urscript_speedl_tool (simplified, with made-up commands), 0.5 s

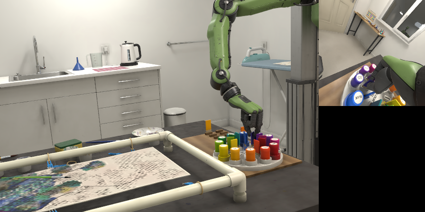R 296 370 1192, 4 100 -8, 72 -9 -68, 0, tips 15 35 124, 16 56 126, 7 45 63, -10 43 56. Base. Camera 450, -2 21 98, 100 7 0

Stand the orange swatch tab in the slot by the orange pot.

speedl(in_tool([-0.003, 0.002, -0.025, 0.00, 0.00, 0.00]), a=5)
rq_move(242)
set_thumb([0.000, -0.003, 0.000])
set_index([0.000, 0.007, 0.000])
set_middle([0.000, -0.001, 0.017])
set_ring([0.000, -0.004, 0.019])
set_base([0.000, 0.000, 0.000])
